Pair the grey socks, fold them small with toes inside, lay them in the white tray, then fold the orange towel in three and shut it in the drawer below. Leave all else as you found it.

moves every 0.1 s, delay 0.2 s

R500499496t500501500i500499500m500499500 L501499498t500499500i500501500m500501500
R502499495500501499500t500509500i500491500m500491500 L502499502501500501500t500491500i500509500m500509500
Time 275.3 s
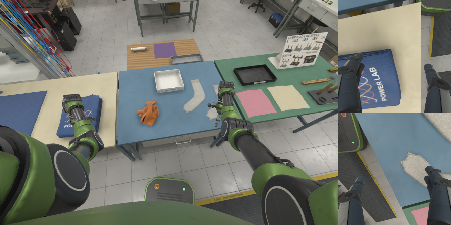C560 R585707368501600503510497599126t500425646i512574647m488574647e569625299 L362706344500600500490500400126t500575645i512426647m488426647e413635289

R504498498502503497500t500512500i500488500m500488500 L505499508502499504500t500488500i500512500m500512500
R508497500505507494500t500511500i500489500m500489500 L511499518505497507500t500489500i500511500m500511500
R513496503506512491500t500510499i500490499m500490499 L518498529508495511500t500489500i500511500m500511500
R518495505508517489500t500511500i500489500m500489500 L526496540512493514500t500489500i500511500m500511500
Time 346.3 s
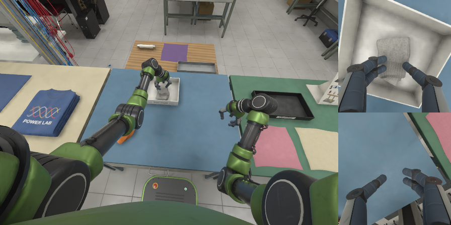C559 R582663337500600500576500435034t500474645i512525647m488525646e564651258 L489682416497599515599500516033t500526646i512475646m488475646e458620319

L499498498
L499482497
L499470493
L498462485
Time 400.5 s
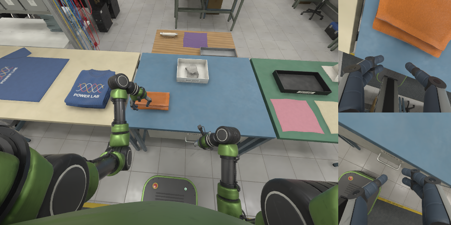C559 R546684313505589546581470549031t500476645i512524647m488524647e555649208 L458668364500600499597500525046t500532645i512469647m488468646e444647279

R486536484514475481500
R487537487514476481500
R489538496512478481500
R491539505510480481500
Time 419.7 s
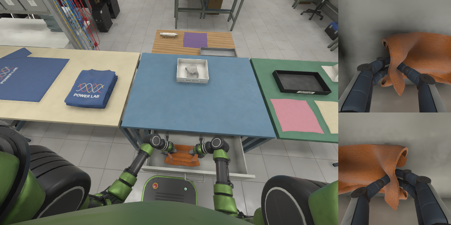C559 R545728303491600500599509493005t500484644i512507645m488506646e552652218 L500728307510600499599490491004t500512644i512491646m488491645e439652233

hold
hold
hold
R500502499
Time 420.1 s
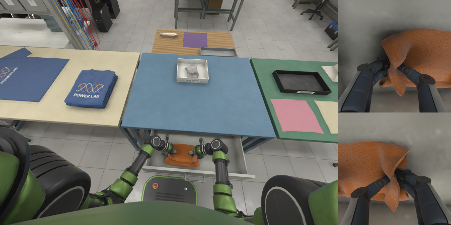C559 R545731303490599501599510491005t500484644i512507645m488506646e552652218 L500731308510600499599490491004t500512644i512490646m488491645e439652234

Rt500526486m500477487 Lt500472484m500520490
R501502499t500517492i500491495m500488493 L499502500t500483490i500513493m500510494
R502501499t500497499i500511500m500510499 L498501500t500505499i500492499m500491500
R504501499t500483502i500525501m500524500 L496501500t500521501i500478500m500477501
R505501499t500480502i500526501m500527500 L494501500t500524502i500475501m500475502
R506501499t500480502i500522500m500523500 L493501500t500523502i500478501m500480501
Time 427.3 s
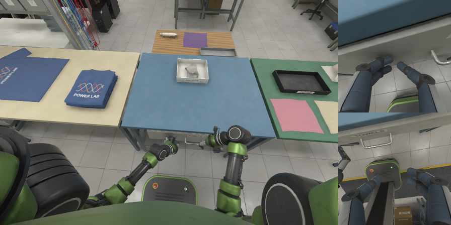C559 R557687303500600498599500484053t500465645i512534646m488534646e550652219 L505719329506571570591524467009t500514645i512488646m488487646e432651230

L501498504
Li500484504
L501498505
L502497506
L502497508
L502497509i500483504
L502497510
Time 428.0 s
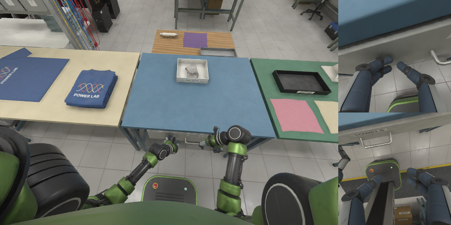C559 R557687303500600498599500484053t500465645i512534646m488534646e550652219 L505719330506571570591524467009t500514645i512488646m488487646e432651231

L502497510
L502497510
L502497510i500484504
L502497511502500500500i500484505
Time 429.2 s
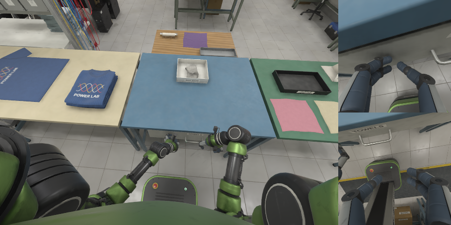C559 R557687303500600498599500484053t500465645i512534646m488534646e550652219 L505719331506571570591525467010t500514645i512486647m488487646e433651231

L500498499t500507500i500477503m500493500
L499495492499500499500t500516500i500467501m500485500
L497490482497500499500t500519500i500460498m500481500
L493483471495499499500i500465496
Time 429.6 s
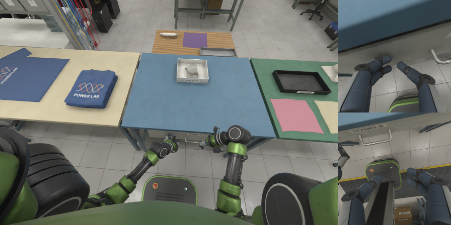C559 R557687303500600498599500484053t500465645i512534646m488534646e550652219 L505719331506571570591525467017t500517646i512481648m488484646e433651231

L489476465492498498500i500490497
L485470467489495496500i500513500
L483465474485493495500i500520501
L481462482483491495500
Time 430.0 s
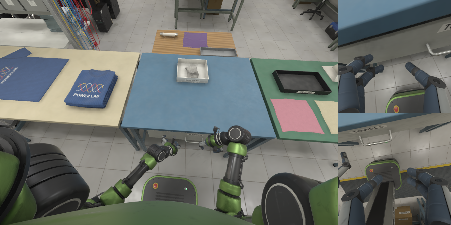C559 R557687303500600498599500484053t500465645i512534646m488534646e550652218 L502713321506576565592521467058t500533646i512448646m488468647e426649224

L480461486482489495500i500509500
L480461488482488495500
L480461489482488496500
L480462489483488497500
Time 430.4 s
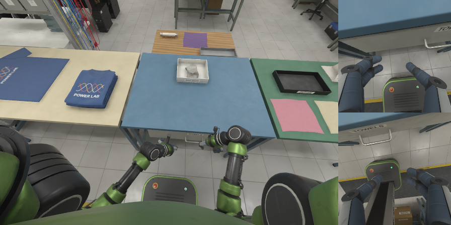C559 R557687303500600498599500484053t500465645i512534646m488534646e550652218 L496700315505587549596509475050t500534646i512466647m488467646e427647218

L482466490485489498500
L486475492488492499500
L491483494492495499500
L496492497495497500500
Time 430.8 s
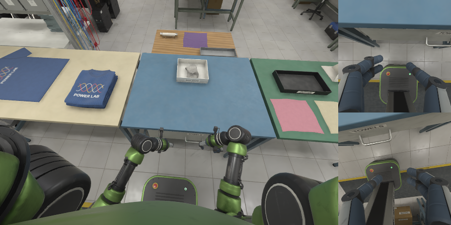C559 R557687303500600498599500484053t500465645i512534646m488534646e550652218 L489687311503595531599501487050t500534646i512467647m488467646e432648217

hold
hold
L500501498
hold
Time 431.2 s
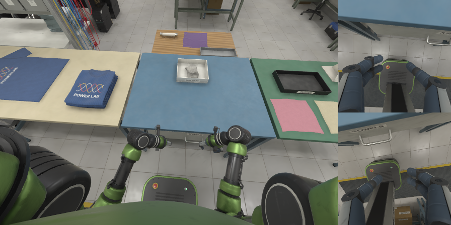C559 R557687303500600498599500484053t500465645i512534646m488534646e550652218 L487684310503597526600500491050t500534646i512467647m488467646e433648218

hold
L500501499
hold
hold
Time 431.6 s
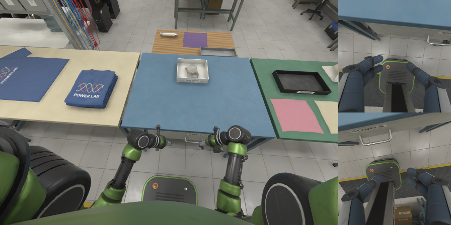C559 R557687303500600498599500484053t500465645i512534646m488534646e550652218 L487684310502597526600500491050t500534646i512467647m488467646e433648218

hold
hold
hold
hold
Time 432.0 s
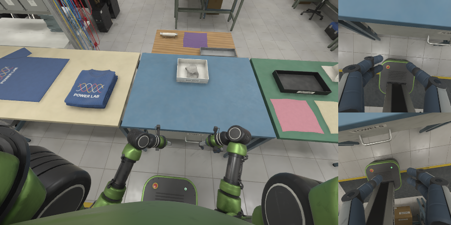C559 R557687303500600498599500484053t500465645i512534646m488534646e550652218 L487684310502597526600500491050t500534646i512467647m488467646e433648218

hold
hold
hold
hold
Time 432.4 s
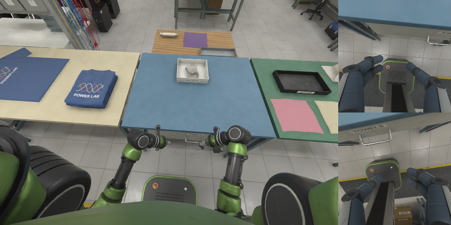C559 R557687303500600498599500484053t500465645i512534646m488534646e550652218 L487684310502597526600500491050t500534646i512467647m488467646e433648218

done
